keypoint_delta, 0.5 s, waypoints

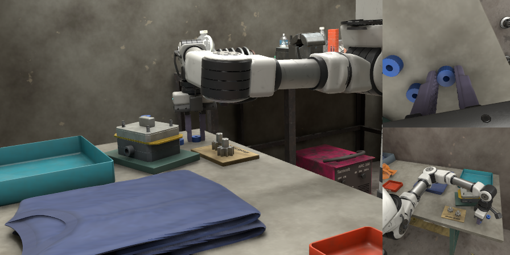R -4 313 1292, 0 100 1, 99 0 12, 24. Base. Camera 328, -1 22 98, 100 6 0

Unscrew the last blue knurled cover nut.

R498432499493501527508501471 B500500500
